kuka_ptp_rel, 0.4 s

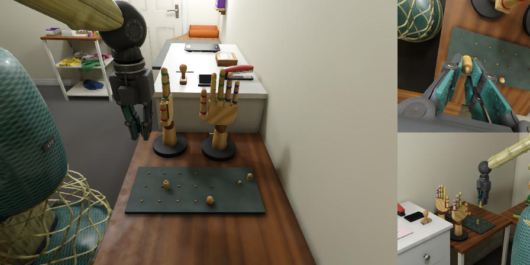R joints 166 20 31 123 -29 -58 137, 539 -98 207, 1 0 -100, 100 -4 1, 16. Torso joints 423. Base. Camera 674 -526 506, 2 81 -58, 100 -1 2

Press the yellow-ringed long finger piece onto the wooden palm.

PTP_REL {A1 -1.68, A2 -5.27, A3 6.04, A4 -9.87, A5 5.24, A6 -6.43, A7 0.67}
GRIP(0.3)
